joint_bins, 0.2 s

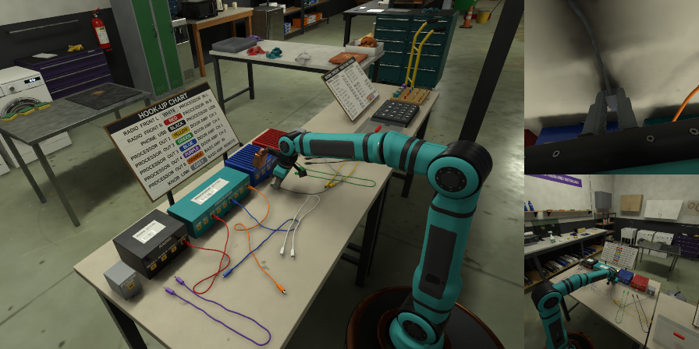R joints 27 0 107 7 56 -22, 651 -281 24, 30 -5 -95, 15 99 0, 15. Base. Camera 362 739 815, 27 -78 -57, -96 -29 -5

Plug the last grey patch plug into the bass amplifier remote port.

130 125 115 128 145 128 0 128 128 128
